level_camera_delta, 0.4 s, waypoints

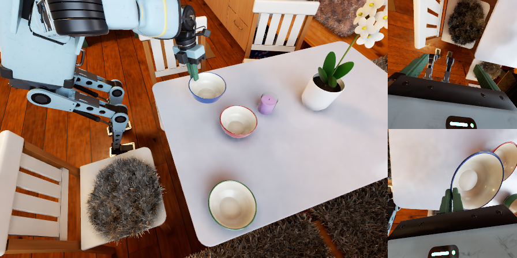R 1 512 587, 20 96 -17, 73 -26 -63, 5. L -174 335 901, 0 100 0, 32 0 -95, 110. Camera 1391, 0 83 56, 100 0 0

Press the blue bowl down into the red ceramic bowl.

R610510404500501499495 L500500500
